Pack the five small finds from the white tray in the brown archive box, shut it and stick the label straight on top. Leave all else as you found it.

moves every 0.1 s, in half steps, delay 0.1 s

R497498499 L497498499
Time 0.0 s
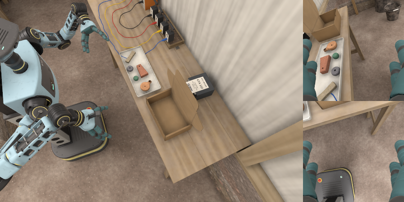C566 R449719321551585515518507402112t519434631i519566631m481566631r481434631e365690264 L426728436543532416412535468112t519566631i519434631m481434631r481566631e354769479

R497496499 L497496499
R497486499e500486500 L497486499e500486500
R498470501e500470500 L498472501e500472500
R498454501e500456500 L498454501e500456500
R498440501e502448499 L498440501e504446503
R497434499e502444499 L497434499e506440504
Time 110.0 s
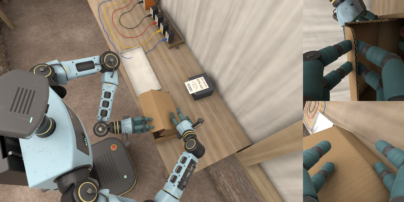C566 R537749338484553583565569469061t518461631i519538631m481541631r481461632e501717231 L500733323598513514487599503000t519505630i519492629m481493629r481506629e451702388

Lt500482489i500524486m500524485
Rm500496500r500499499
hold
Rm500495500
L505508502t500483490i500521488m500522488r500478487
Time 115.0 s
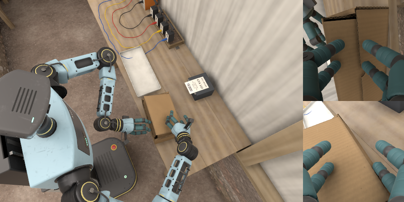C566 R533750337490552585590542485061t518461631i519538631m481538631r481461631e498719225 L493749326584553508447585495024t518520631i519480631m481471632r481521631e445703396

R489508496502488481500 L500458621499488503500m500509499e415440589
R490508494502488481500m500501500 L522466625500486504500e408440584
R490508494501488479500 L540472621500486504500e416444564
R492506493502488481500r500501500 L555476611500486504500m500502499e433454545
R493508495502488481500 L577488596500486504500e466466521
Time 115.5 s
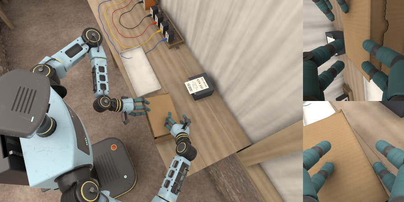C566 R532751336490553584595531492061t518461631i519538631m481539631r481461631e498719224 L494741349582556513445583490024t518520631i519480631m481478632r481521631e429691413

R493508495500488482500 L598502580500484504500e500478504
R493508495501490484500 L614510571499486503500e522486491
R495508494499490485500 L621514567499486503500e536494482
L624518565499486503500e546498475
L623522562497488504500e553504467
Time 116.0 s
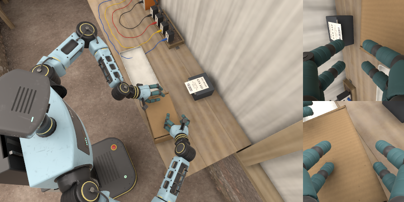C566 R531752336490553584598520499061t518461631i519538631m481539631r481461631e497719223 L513741367579558521444581485024t518520631i519480631m481480631r481521631e428687414

Rr500502499 L620530556499490503500e554508464
R496504497501498497500 L614536548499492503500
L594536536
L572532524
Rr500502500 L541522511
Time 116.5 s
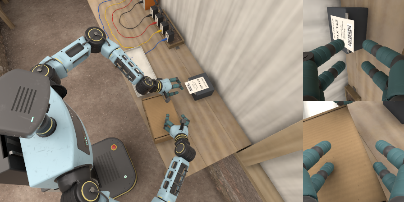C566 R531752336490553584598517501061t518461631i519538631m481539631r481461631e497719223 L537747378575560527443580480024t518520631i519480631m481480631r481521631e438688407

L520512504
hold
hold
Rr500502501
hold
hold
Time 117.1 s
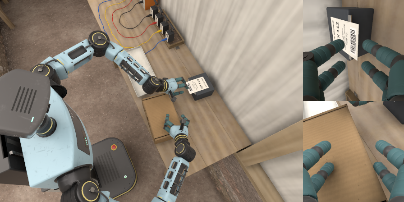C566 R531752335489553584598517501061t518461631i519538631m481539631r481461631e497719223 L543750380575560527443580480024t518520631i519480631m481480631r481521631e441690405

hold
L499500498
hold
L499500498
L499500498
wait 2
L508510503
L520520508t500494500i500505500m500504500r500495500
L530530512
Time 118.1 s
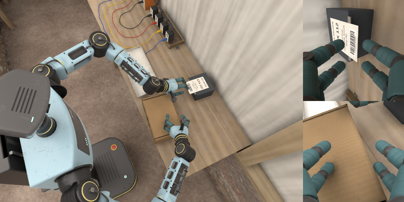C566 R531752335489553584598517502061t518461631i519538631m481539631r481461631e497719223 L544751380575560527443580480024t518520631i519480631m481480631r481520631e442691404

L536532513i500505500m500504500
L535526512i500501500m500501500r500499500
L530518510t500495498i500506498m500506498r500494498
Rr500502500 L517510507t500500499i500501500m500503500r500498500
Lt500501500i500501500
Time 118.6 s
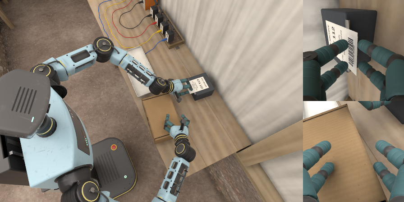C566 R531752335489553584598517502061t518461631i519538631m481540631r481461631e497719223 L551756382575560527443580480010t518512631i519486630m481485630r481514630e445694400

Lt500502501m500500501
Lt500497501i500504501m500503501r500497501
Lt500496500m500504500r500496500
Lt500495500i500504500m500505500r500495500
Rr500502499 Lt500495500i500506500m500505500r500495500
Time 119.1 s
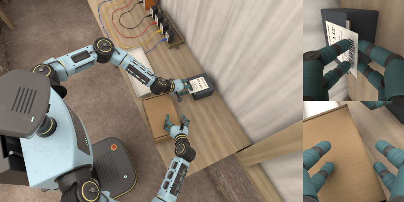C566 R531752335489553584598517502061t518461631i519538631m481540631r481461631e497719223 L551757383575560527443580480005t518511631i519489631m481489631r481511631e446695399

Lt500495500i500506500m500505500r500495500
Lt500495500m500505500r500495500
Lt500497499i500504498m500504499r500496499
Rr500501500 L500500500t500493496i500512494m500511495r500489495
Rm500499500 Lt500489493i500519489m500518490r500483490
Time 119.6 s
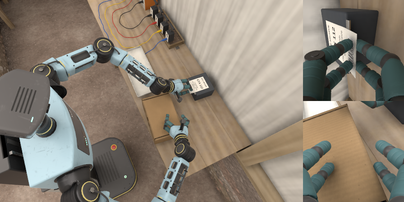C566 R530752335490553584598517501061t518461631i519538631m481540631r481461630e497719223 L551757383575560527444580480000t518507632i519492632m481492632r481508632e446695399

Lt500488493i500520488m500519488r500481489
Rr500501501 Li500519489m500519489r500482490
Lm500518490
Lt500489495i500518490r500484491
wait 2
R500486500 L500482500e504484500
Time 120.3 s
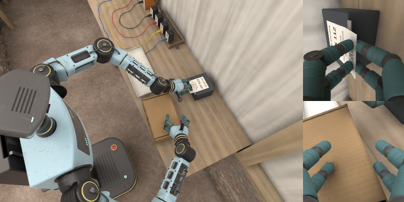C566 R531752335489553584598517502061t518461631i519538631m481539631r481461631e497719223 L552756383576560527444580480000t518506630i519493631m481493630r481506630e446695399

R499470498t500506500i500494500m500494500r500507500 L505462502e505472502
R498460492499500494500t500512500i500488500m500488500r500512500 L508440503
R494464483500498491500t500512500i500488500m500488500r500512500 L508428503500500500500
R490476476498496487500t500512500i500488500m500488500r500512500 L500414500503500492500
R489488474499496485500t500512500i500487500m500488500r500513500 L490408494507500483500
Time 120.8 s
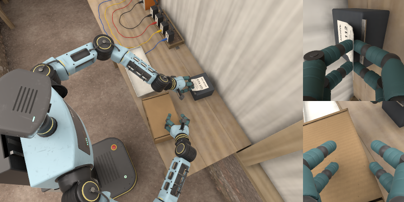C566 R531747334490553584599515502043t518471631i519530631m481531631r481470631e498717221 L553749383575560526443580480000t518504630i519493630m481494630r481505629e446690400

R491496473499496485500t500513500i500487500m500487500r500513500 L465418475508500476500e476478528
R491498473499496485500t500512500i500487500m500487500r500512500 L440434452508500476500e470484530
R490498471499494485500t500506500i500494500m500494500r500506500 L417460428504502482500e476494523
R490498471499494485500t500504500i500495500m500494500r500505500 L402480412e481504516
R488500472497496486500t500505498i500493497m500493497r500508497 L396494404502504495500e490508507
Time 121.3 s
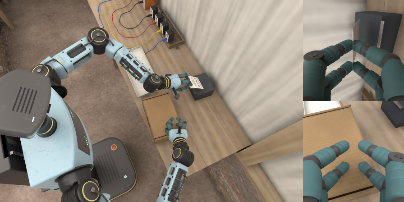C566 R529746329494555583600505504010t518488631i519514631m481514631r481486632e496715215 L546734377583549529454587484000t518504630i519493631m481494630r481505629e441685405

R489500474498496487500t500501500i500498500m500497500r500502500 L394500401t500491496i500519490m500518490r500486493e498510501
Rm500499500 L394502399500504500500e507512492
R496500491500498496500r500498501 L394502399e516516483
Rt500499500 L396504400500504500500e521522479
L402504406e528522470
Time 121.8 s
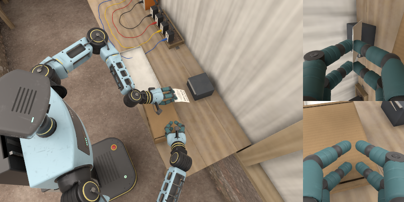C566 R528746324496556583600497507006t518489631i519511631m481511631r481490631e494713211 L525733357584547527456588486000t518505630i519493631m481494630r481505629e441687406

L416502421500502500500e528518470
L434502439
L456502462
hold
hold
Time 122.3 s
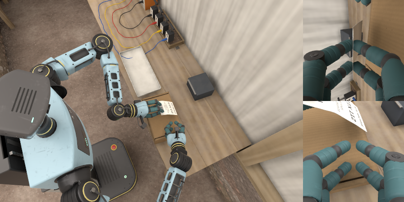C566 R528746324496556583600497507006t518489631i519511631m481511631r481489631e494713211 L510734342585547526455588486000t518505630i519494631m481494630r481505629e445691400

hold
hold
hold
L497518499
L495538498
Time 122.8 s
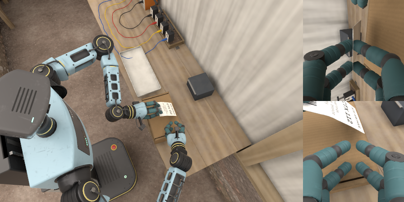C566 R528746324496556583600497507006t518489631i519511631m481511631r481489631e494713211 L509734341585547526455588486000t518505630i519494631m481494630r481505629e446691400

L489550496498502505500
L482554496497502513500
L478548496496500518500e496512502
R496498504 L478540496493500521500
R493498521500494500500 L483530497494500523500
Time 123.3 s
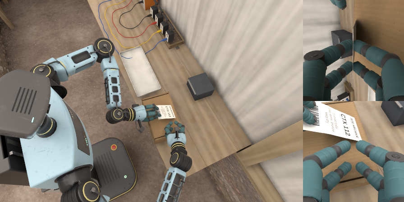C566 R528746324496556583600497507006t518489631i519511631m481511631r481489631e494713211 L507743341582551525451586485000t518505630i519494631m481494630r481505629e445695399

R488498544500486500500 L488522499492500524500
R482498567500478500500 L493514499493500521500
R479498584499474498500 L496508500494500519500t500494497i500515492m500514493r500490495
R475496593499472498500 L496504500t500498499i500505498m500505498r500497499
R475498593499474498500 Lt500501500i500499500m500499500r500501500
